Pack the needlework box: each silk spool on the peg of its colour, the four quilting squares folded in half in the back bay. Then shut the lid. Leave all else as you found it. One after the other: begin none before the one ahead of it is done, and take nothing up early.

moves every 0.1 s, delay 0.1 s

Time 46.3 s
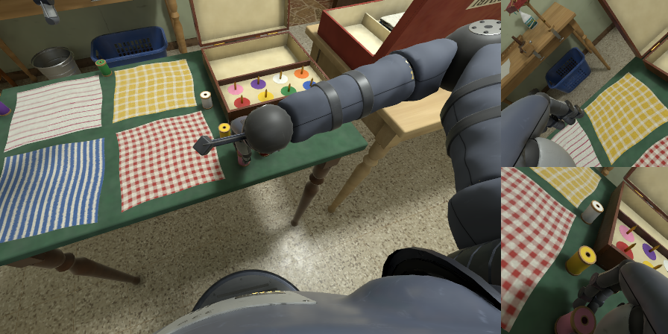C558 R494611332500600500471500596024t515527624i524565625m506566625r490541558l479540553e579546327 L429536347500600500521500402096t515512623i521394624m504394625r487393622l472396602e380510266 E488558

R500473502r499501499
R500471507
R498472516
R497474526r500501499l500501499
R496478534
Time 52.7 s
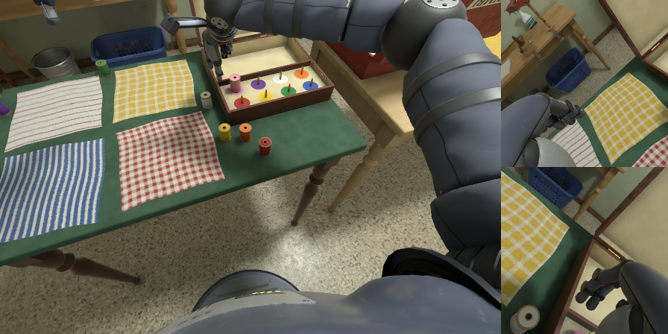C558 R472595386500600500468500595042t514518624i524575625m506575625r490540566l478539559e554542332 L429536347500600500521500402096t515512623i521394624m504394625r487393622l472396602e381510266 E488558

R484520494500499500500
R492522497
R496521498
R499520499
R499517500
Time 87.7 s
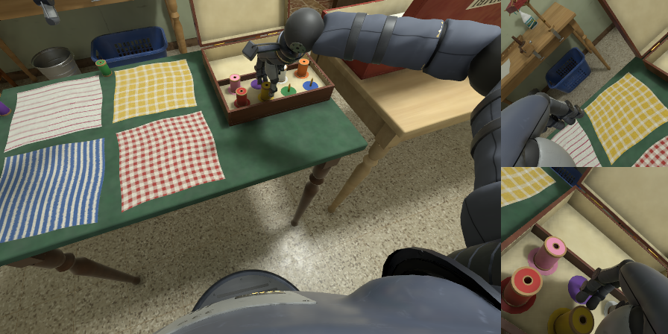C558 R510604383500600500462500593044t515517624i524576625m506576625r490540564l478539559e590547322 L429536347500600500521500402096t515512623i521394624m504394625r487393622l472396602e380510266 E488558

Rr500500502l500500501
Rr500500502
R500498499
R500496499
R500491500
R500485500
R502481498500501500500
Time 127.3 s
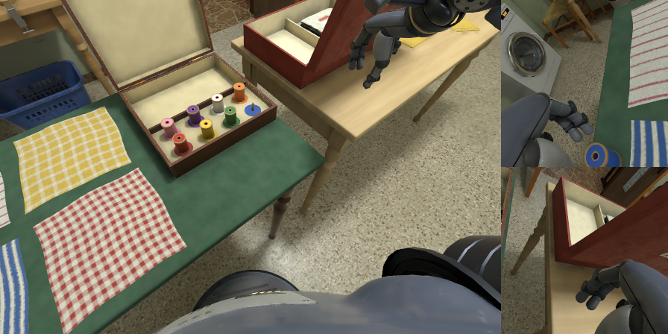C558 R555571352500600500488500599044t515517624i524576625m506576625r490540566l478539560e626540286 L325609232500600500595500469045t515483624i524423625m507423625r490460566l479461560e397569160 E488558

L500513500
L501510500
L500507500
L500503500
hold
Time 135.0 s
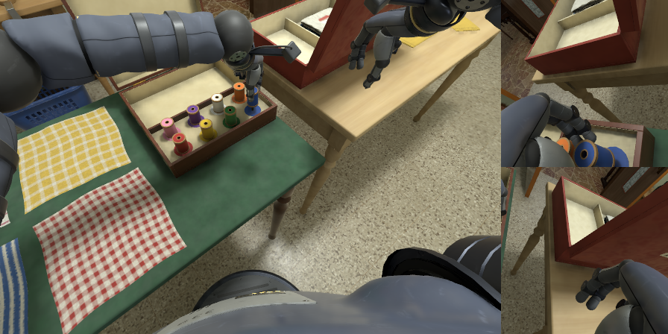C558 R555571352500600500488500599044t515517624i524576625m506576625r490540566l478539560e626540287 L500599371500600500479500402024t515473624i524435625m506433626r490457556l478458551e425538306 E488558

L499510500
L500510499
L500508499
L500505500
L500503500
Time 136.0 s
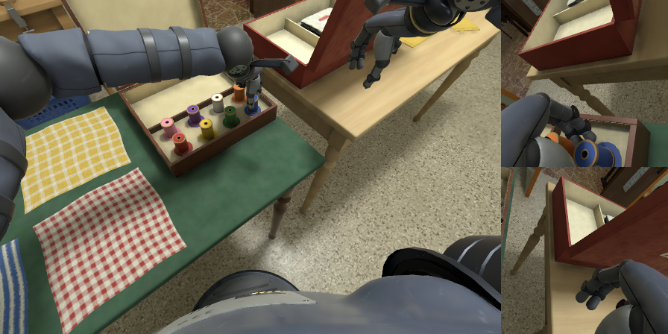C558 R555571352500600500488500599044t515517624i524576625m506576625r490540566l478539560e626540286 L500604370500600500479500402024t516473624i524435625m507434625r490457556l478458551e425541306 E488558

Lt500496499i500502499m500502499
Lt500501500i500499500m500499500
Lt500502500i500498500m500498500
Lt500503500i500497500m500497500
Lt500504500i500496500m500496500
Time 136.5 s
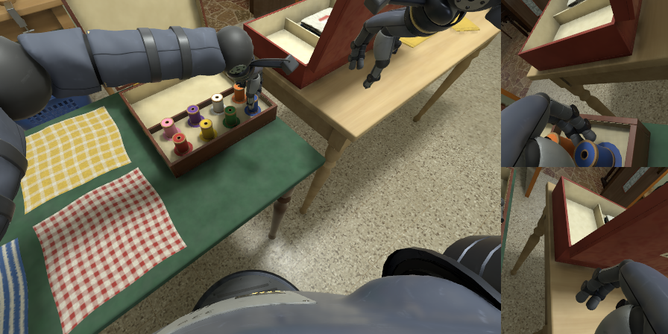C558 R555571352500600500488500599044t515517624i524576625m506576625r490540566l478539560e626540286 L500604371500600500479500402029t515476624i524433625m507431626r490457556l478458551e425540306 E488558

Lt500508500i500491500m500491500r500502503l500501504
Lr500502506l500501503
Lr500500505l501502505
Li500498500m500499500r500500502l500501502
Lr500500502l500500502
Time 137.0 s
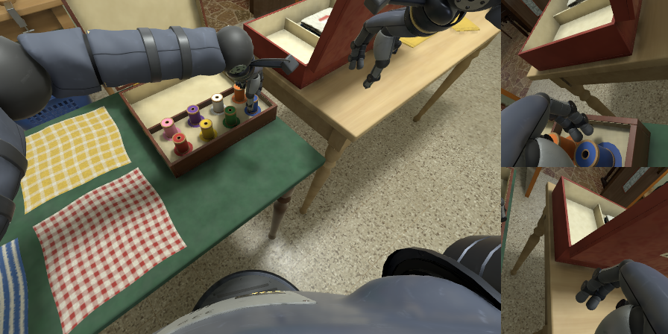C558 R555571352500600500488500599044t515517624i524576625m506576625r490540566l478539560e626540286 L500604371500600500479500402046t515484624i524423625m507422626r490459562l478460556e425540306 E488558

Lr500500502l500500502
Lr500500502
Lr500500502
Ll501500502
Lr500501501
Lr500501501
L500499500r500501501
L500496500
L500493500l500501501
L498487499
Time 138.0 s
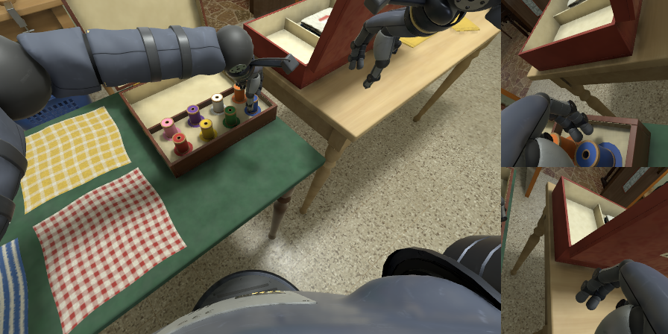C558 R555571352500600500488500599044t515517624i524576625m506576625r490540566l478539560e626540286 L500603371500600500479500402046t515484624i524423625m507422626r490460566l479460559e425540306 E488558

L496482498
L488481495500498500500
L479482491500497500500e481485493
L469485488500496500500e471486489
L462487485500495500500e466488486
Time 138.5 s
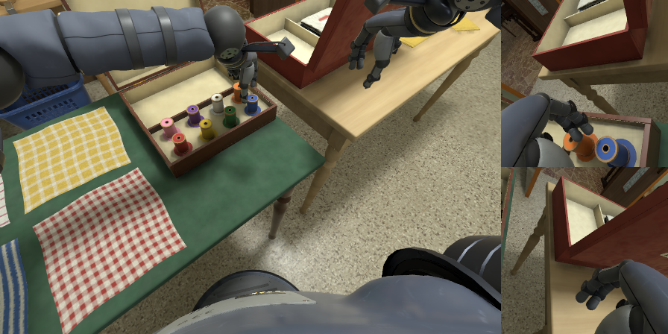C558 R555570352500600500488500599044t515517624i524576625m506576625r490540566l478539560e625540286 L493594368500600500482500402046t515484624i524423625m507423626r490460566l479461560e416533303 E488558

L459487484500494500500e465489484
L458487484499494500500e464490481
L458487484499494500500e467490480
L459488483499495500500
L461489484500495501500
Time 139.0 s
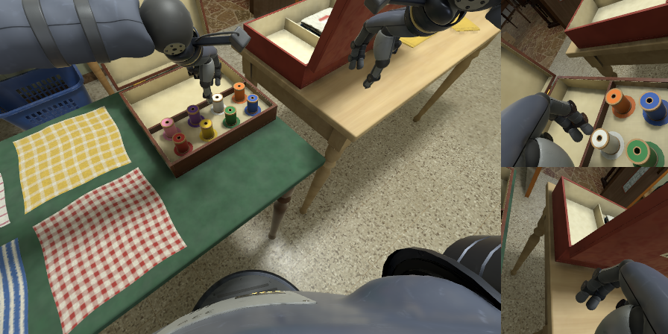C558 R555571352500600500488500599044t515517624i524576625m506576625r490540566l478539560e626540286 L471587359501600500493500400046t515484624i524423625m507423626r490460566l479461560e397528292 E488558

L465490486500495501500
L475492490499496500500
L484495494499498500500
L493498498
hold
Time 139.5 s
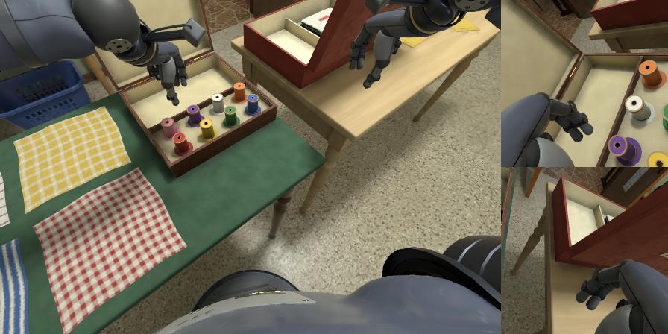C558 R555571352500600500488500599044t515517624i524576625m506576625r490540566l478539560e626540286 L456583353500600500500500400046t515484624i524423625m507423626r490460566l479461560e388527285 E488558

L500500500
hold
B500500501
B500500510
B500500526
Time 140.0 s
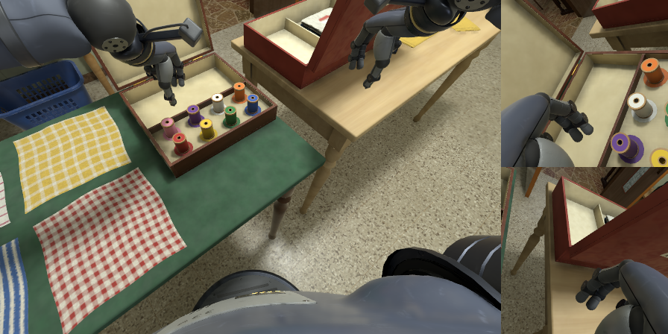C558 R555571352500600500488500599044t515517624i524576625m506576625r490540566l478539560e625540286 L456583353500600500500500400046t515484624i524423625m507423626r490460566l479461560e388527285 E488558

R498500500 L498500500 B500500544
B500500556
L497500499 B500500563
R499499500 B501500563
B501500557
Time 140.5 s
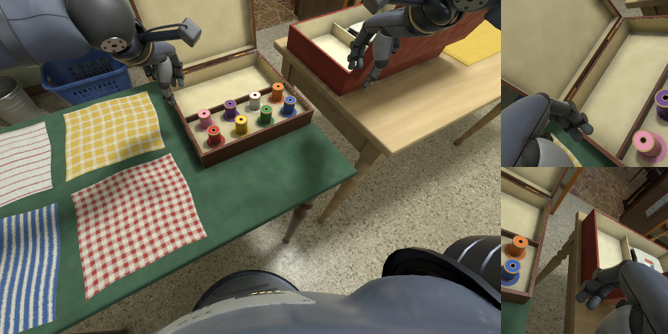C558 R554571352500600500488500599044t515517624i524576625m506576625r490540566l478539560e626540287 L456583353500600500500500400046t515484624i524423625m507423626r490460566l479461560e388527284 E488558

B501500546
L501500500 B501500530
R502500499 B501500512
L503500500
hold
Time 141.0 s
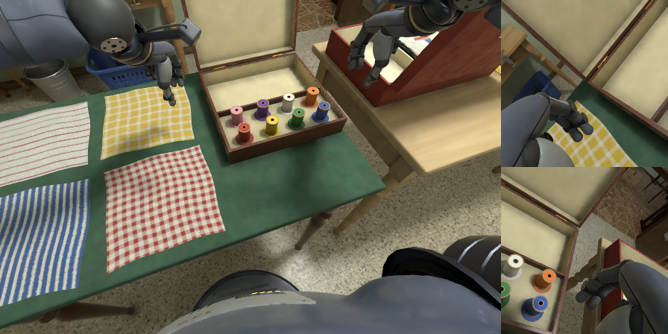C558 R555570352500600500488500599044t515517624i524576625m506576625r490540566l478539560e626540287 L456583353500600500500500400046t515484624i524423625m507423626r490460566l479461560e388527285 E488558

hold
hold
hold
hold
hold
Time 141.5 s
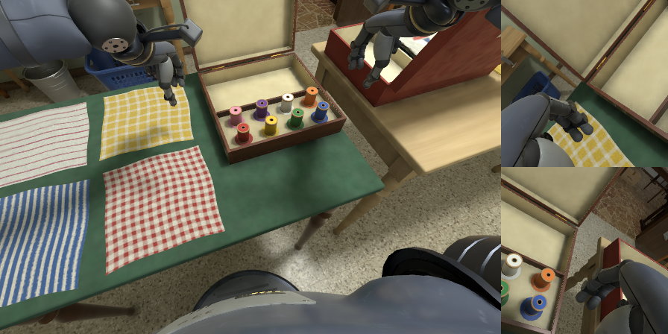C558 R555570352500600500488500599044t515517624i524576625m506576625r490540566l478539560e626540287 L456583353500600500500500400046t515484624i524423625m507423626r490460566l479461560e388527285 E488558

E502498
E517484
E539464
E555449
E552452
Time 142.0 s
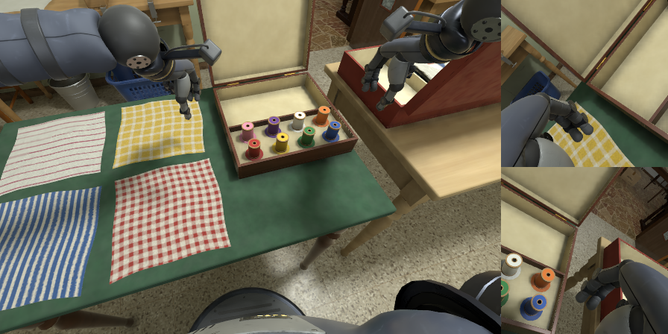C552 R569573342500600500500500600044t515517624i524576625m506576625r490540566l478539560e631542268 L472585356500600500487500401046t515484624i524423625m507423626r490460566l479461560e395530296 E495551

hold
hold
hold
hold
hold
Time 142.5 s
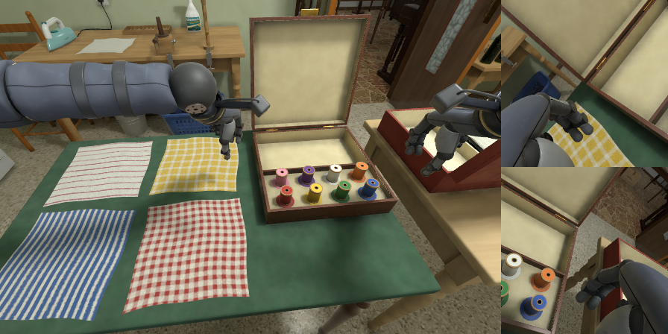C546 R582575331500600500512500599044t515517624i524576625m506576625r490540566l478539560e635544250 L487587356500600500475500403046t515484624i524423625m507423626r490460566l479461560e404532306 E502545

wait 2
R495501503t500499500i500501500m500501500 L497501501
R488503506500499500500 L492501503
R477506511500498500500m500501500 L486503505500499500500
R468507516500498500500 L481504507
R463509519501497500500 L477505508500499500500
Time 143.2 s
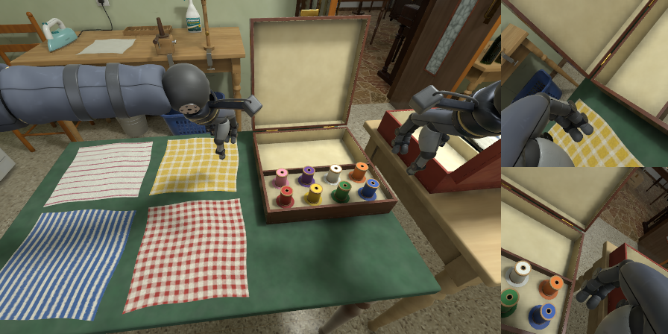C546 R573577336500600500510500599045t515517624i524577625m506577625r490540566l478539560e632542260 L481589358500600500476500403046t515484624i524423625m507423626r490460566l479461560e400533305 E502545

R461510520501497500500 L475505509501499500500
R460510521501497500500 L475504509501499500500
R460510521e477493538 L476504509
R460510520500497500500 L476505509500499500500e486502490
R460509520501497500500 L475505508500498500500
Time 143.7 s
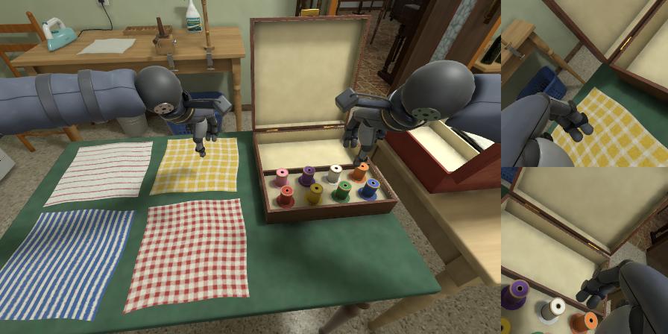C546 R551583347501600500504500600046t515517624i524577625m506577625r490540566l478539560e620539281 L468591363500600500478500402046t515484624i524423625m507423626r490460566l479461560e392536299 E502545

R460510520501497501500 L475504509
R460510520501497501500 L476505509501499500500
R460509521501497500500 L476505509501499500500
R460510521501497500500 L475505509
R460510520501497500500 L475505509500498500500
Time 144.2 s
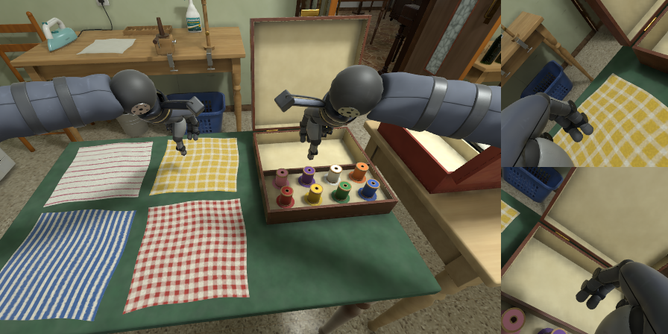C546 R529588358500600501499499600046t515517624i524577625m506577625r490540566l478539560e603540298 L454594368500600501480501402046t515484624i524423625m507423626r490460566l479461560e385539294 E502545

R460510520501497500500 L476504508e491501491
R460509520501497500500 L476504508501499500500
R461509520501497500500 L476504509501499500500
R460510520501497501500 L475505509
R460511520 L476505509500499500500
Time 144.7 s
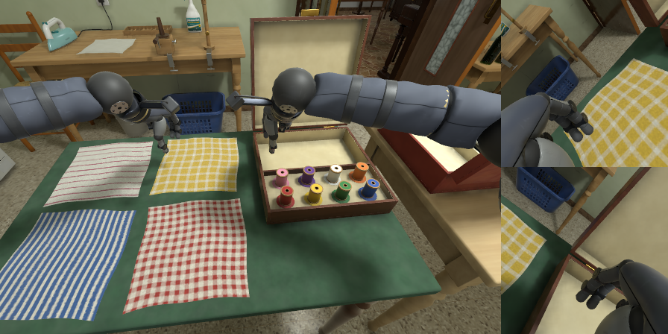C546 R507594370500600502493498600046t515517624i524577625m506577625r490540566l478539560e583543309 L441597373500600502482502402046t515484624i524423625m507423626r490460566l479461560e381541290 E502545

R463511521501498500500 L477507509500498500500
R466513520501497500500 L480509510
R471518520 L483514511501499500500
R476522519 L487518512
R482525517 L491522512e503506504
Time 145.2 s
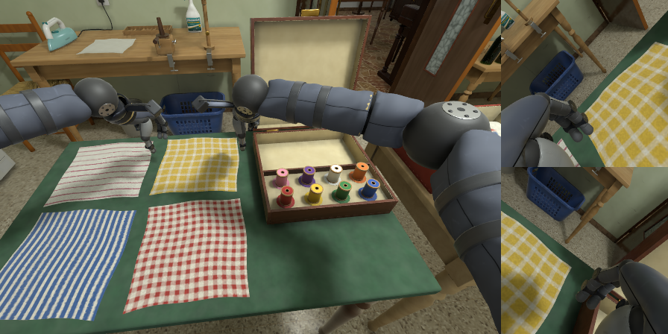C546 R490602381500600502490498599046t515517624i524577625m506577625r490540566l478539560e562549314 L431603379500600503485503401046t515484624i524423625m507423626r490460566l479461560e379545289 E502545

R487526515 L495524511e505505506
R493526510 L497523507
R496524505 L499523503
R499522501 L500522501
R500520500 L500521500
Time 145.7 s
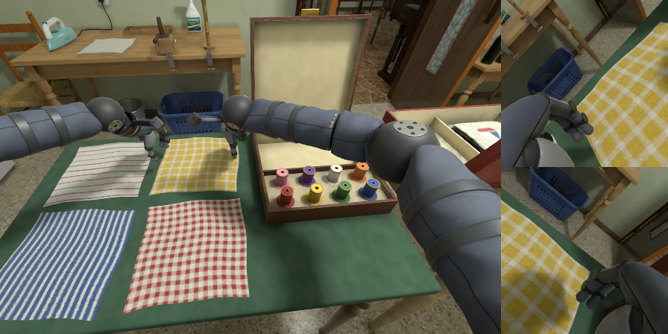C546 R485616385500600503490497599046t515517624i524577625m506577625r490540566l478539560e555557314 L429616382500600502484502401046t515484624i524423625m507423626r490460566l479461560e382549292 E502545

R501515500 L500515500
R500509500 L500509500
R500504500
L501501499
hold
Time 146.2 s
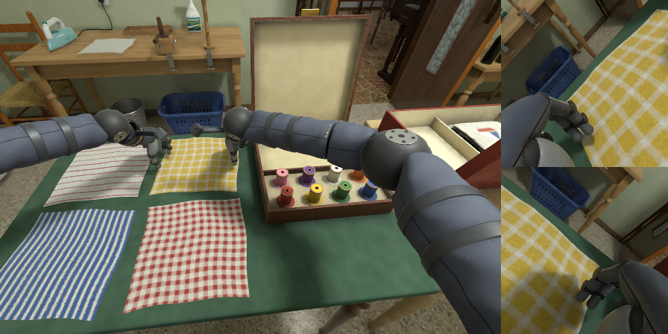C546 R485621386500600503490497599046t515517624i524577625m506577625r490540566l478539560e554559314 L429621382500600503485503401046t515484624i524423625m507423626r490460566l479461560e382551292 E502545

hold
R500501500 L500501500
R499502500 L501503500
R498505499 L502505500
R498506499 L502505500
R499506500 L501505500
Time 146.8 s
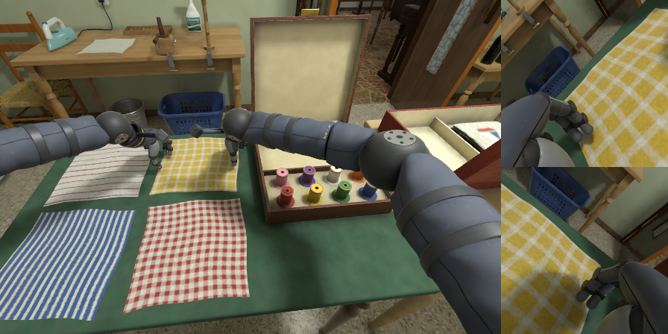C546 R485622385500600503490497599046t515517624i524577625m506577625r490540566l478539560e553560314 L430622382500600503485503401046t515484624i524423625m507423626r490460566l479461560e382552293 E502545

R500505500 L500505500
R500504500 L500504500
R500502500 L500503500
hold
R500502500
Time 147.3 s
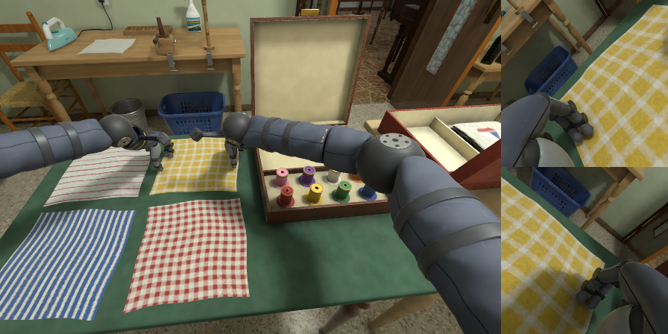C546 R485624386500600503490497599045t515517624i524577625m506577625r490540566l478539560e553561314 L430624383500600503485503401046t515484624i524423625m507423626r490460566l479461560e383553293 E502545

hold
hold
R500502500499500500500 L500502500498500500500
R500502500497500500500 L500502500497500500500t499500500
hold
Rt500498501
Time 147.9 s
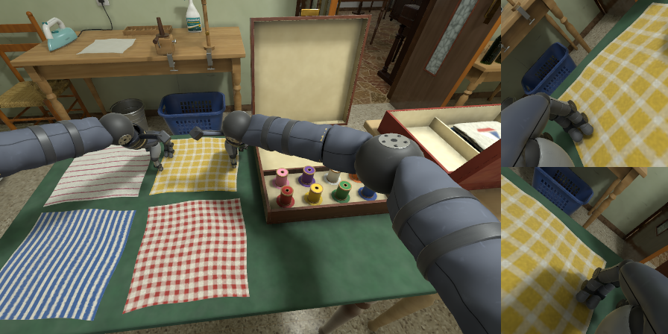C546 R485624385500600500490500600045t515517624i524577625m506577625r490540566l478539560e552561314 L430624383500600500485500401045t515483624i524423625m507423625r490460566l479461560e383553294 E502545

hold
hold
Rt500505500i500496500m500496500 Lt501495500i499505500m500505500
hold
Rt500505499i500495500m500496500 Lt500495500m500505500
R500502501t500506499i500496500m500496500 Lt500496500i500504500m500505500
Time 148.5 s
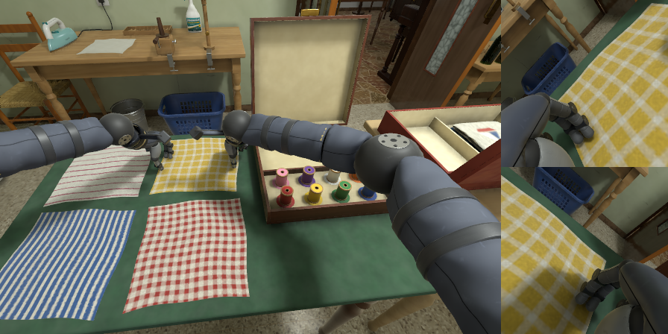C546 R485624385499600500490500600038t515520625i524573625m506573625r490540566l478539560e552561314 L430624383500600500485500401037t515480624i523428625m507426625r490460566l479461560e383553294 E502545

Rt500505500i500496500m500496500 Lt500496500i500504500m500505500
Ri500496500m500496500 Lt500495500i500504500m500505500
Rt500504500i500496500m500496500 Lt500495500i500504500m500505500
Rt500506500i500496500m500496500 Lt500495500i500504500m500505500
Ri500496500m500496500 Lt500494500i500504501m500505500
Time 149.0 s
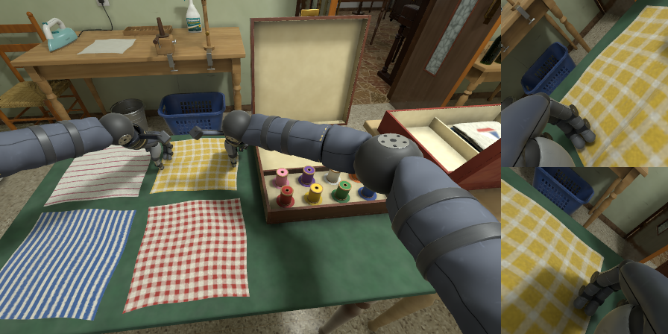C545 R485624386499600500490500600029t514523625i524566625m506567625r490540566l478539560e552561314 L430624382500600500485500401026t515476625i523434625m507434625r490460566l479461560e383553294 E502545

Rt501507499i500496500m500496500 Lt500493500i500504501m500506500
Rt501507499i500496500m500496500 Lt500493500i500505500m500506500
Rt501507499i500496500m500496500 Lt500494499i500507499m500506499
Ri500495500m500496500 Lt500494499i500508499m500506499
Rt500505500i500495500m500496500 Lt500494500m500505500
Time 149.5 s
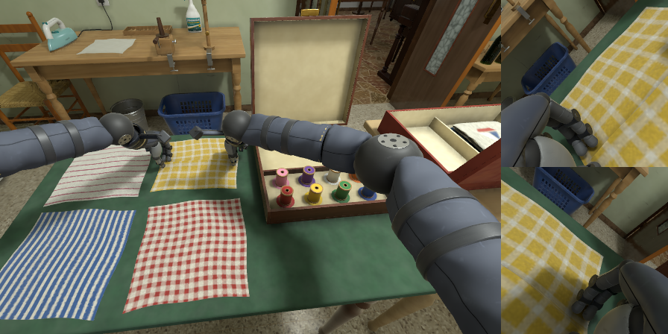C546 R485624386499600500490500600015t515530624i524560625m506560625r490540566l478539560e552561314 L430624383500600500485500401009t515467624i524442625m507443625r490460566l479461560e383553294 E502545

Rt500504500i500495500m500495500 Li500505500m500504501
Rt500504500i500494499m500495500 Lt500495500i500505500m500505500
Rt500504500i500494500m500495500 Lt500493500i500505500m500506500
Rt500504500i500494500m500495500 Lt500492499i500506499m500506499
Rt500504500i499494499m500495500 Lt500491499i500506499
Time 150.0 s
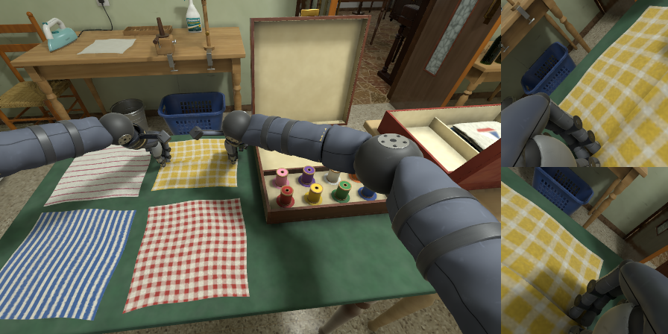C545 R485624386499600500490500600002t515536624i525554626m506553625r490540566l478539560e552561314 L430624383500600500485500401000t515463626i524449626m507450626r490460566l479461560e383552294 E502545

Rt500504500i499493498m500495500 Lt501491497i499504499m499504498
Rt500505500m500495500 Lt501482494i497507497m498508496r500499498l500499498
Rt500503500i500497500m500498500 Lt502474490i496510496m498512494r500500497l501500497
Rt501511497i498496499m499494497r500500499l500500499 Lt503472489i496511495m498513493r500500497l501500497
Rt501520493i497491497m499490495r500500497l501500497 Lr500500497l501499497
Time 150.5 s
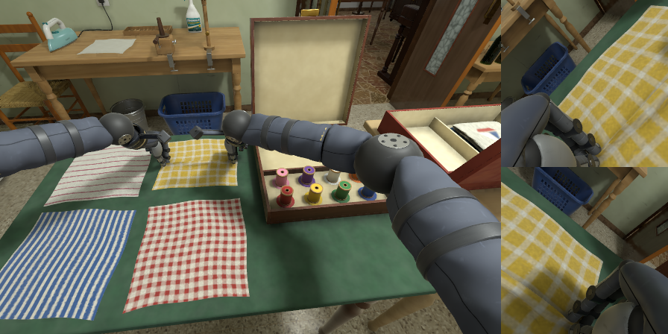C546 R485624386499600500490500600000t515537625i524549625m507550626r490540566l478539559e552561314 L430624383500600500485500401000t515459625i523450626m507453625r490460563l479461557e383552294 E502545

Rt502526490i496489495m498487493 Lr500500497l501500497
Rr500500497l501501497 Lm497509495r500500497l500500498
Rr500500497 Lr500500497l500500498
Rr500500497l500500498 Li498515494l500500498
Rr500500497l500500498 Lr500499498l500499498
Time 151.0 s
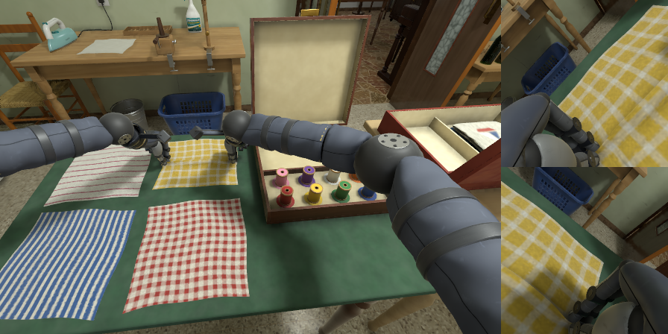C546 R485624386500600500490500600000t516538625i524549625m508549626r490540561l479540555e552561314 L430624383500600500485500401000t517458625i524447626m507457623r491460559l479460553e383552294 E502545

Rr500500497l500500498
Rl500501498 Lm498505497r499499498l500499499
Rr500501498l500501498 Lm498506496r499499499l500499499
R500502500 Lt500476490
R500501500l500501499 L500501501r500498499l500499499
R500499501r499501499l500501499 L500499501
R500496501 L500496501
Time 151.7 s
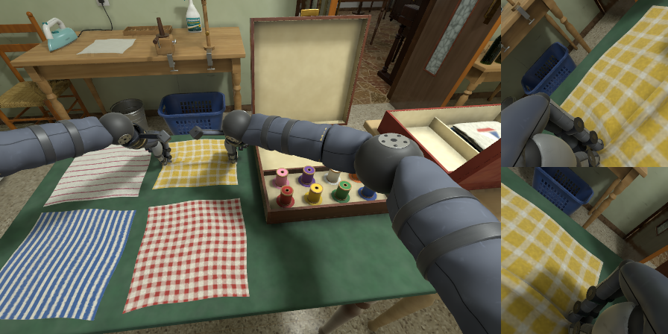C546 R485624386500600500490500600000t516538625i524549625m508549626r491541557l478541552e552561314 L430624383500600500485500401000t518457625i528448626m507456624r490457556l478458551e383552294 E502545

R500493500r499501499 L500493500m498508496
R500491500r500502499 L500491500
R500489500 L500489500
R500486500 L500486500i493512495e500492500
R501483500 L500483500
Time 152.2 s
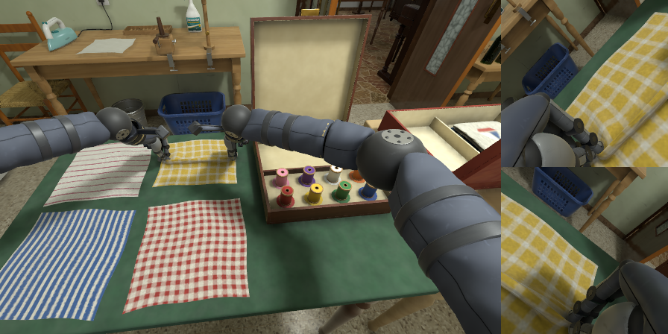C546 R485619385500600500490500600000t516538625i524549625m508548626r490543556l478542551e553558314 L430619382500600500485500401000t516450623i527450626m505460622r490457556l478458551e383550293 E502545

R501480500 L500480500
R500478499 L500478500t502487494i496511495
R500477499 L500477500
R500477500 L501477499
R500477500 L501476500t500509502i499498500m501489504r500501503l501501503
